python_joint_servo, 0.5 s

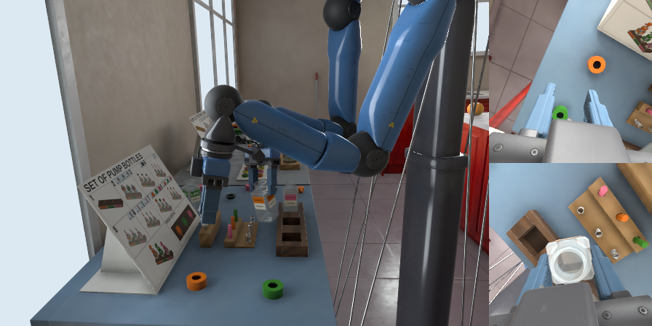R joints -20 -7 119 12 -103 -21, 379 -63 148, 7 23 -97, 70 -70 -12, 51. L joints 0 15 104 0 -107 0, 553 216 210, 21 0 -98, 0 -100 0, 40. Torso joints 831. Base. Camera 584 927 499, -15 -95 -26, -98 17 -5
right.servo_j([-0.341, -0.126, 2.079, 0.203, -1.799, -0.366])
right.gripper.move(0.051)
left.servo_j([0.001, 0.268, 1.816, 0.002, -1.873, 0.001])
left.gripper.move(0.040)
torso.move(0.831)
base.move(0.000, 0.000, 0.000)

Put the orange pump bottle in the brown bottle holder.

right.servo_j([-0.596, -0.249, 2.103, 0.246, -1.555, -0.649])
right.gripper.move(0.040)
left.servo_j([0.001, 0.269, 1.814, 0.003, -1.872, 0.001])
